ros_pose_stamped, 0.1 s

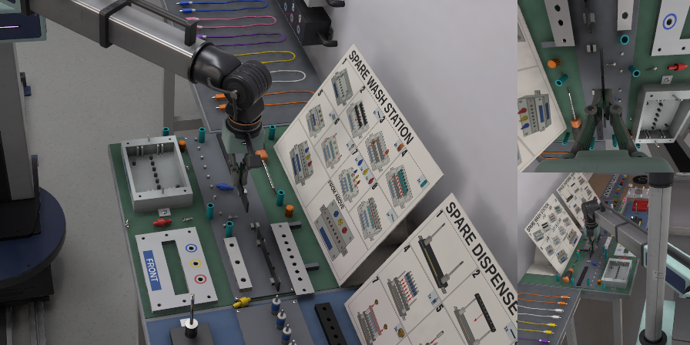R 639 563 84, 0 0 -100, 1 -100 0, 3. Base. Camera 1760 216 1137, -71 25 -66, 25 96 9
pose: {position: {x: 0.6394, y: 0.5630, z: 0.0839}, orientation: {x: -1.000, y: -0.006, z: -0.001, w: 0.002}}
gripper: {position: 0.0030}
base: {forward: 0.0000, left: 0.0000, turn_left: 0.000}

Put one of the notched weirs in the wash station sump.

pose: {position: {x: 0.5924, y: 0.5105, z: 0.0819}, orientation: {x: -1.000, y: -0.006, z: -0.001, w: 0.002}}
gripper: {position: 0.0000}
base: {forward: 0.0001, left: 0.0000, turn_left: 0.000}
